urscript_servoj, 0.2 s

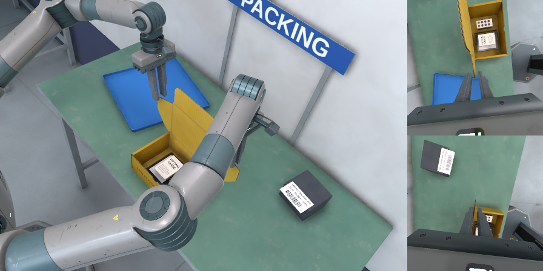R joints 118 22 -103 62 -71 100 -68, 728 -205 1029, 4 -6 -100, -96 -27 -2, 13. L joints 113 30 -88 88 111 -94 -12, 634 118 1027, 7 -16 -98, -96 -29 -2, 20. Torso joints 521. Base. Camera 308 -636 1827, 37 52 -77, 89 -45 12
servoj([2.0514, 0.3859, -1.7989, 1.0758, -1.2383, 1.7540, -1.1863]) # right
rq_move(229) # right
servoj([1.9790, 0.5254, -1.5336, 1.5320, 1.9389, -1.6424, -0.2153]) # left
rq_move(215) # left
set_torso([0.521])
set_base([0.000, 0.000, 0.0000])

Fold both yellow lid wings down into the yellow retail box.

servoj([2.0224, 0.4048, -1.8049, 1.1195, -1.2529, 1.7177, -1.1656]) # right
rq_move(243) # right
servoj([1.9539, 0.5289, -1.5592, 1.5625, 1.9202, -1.5979, -0.2039]) # left
rq_move(243) # left
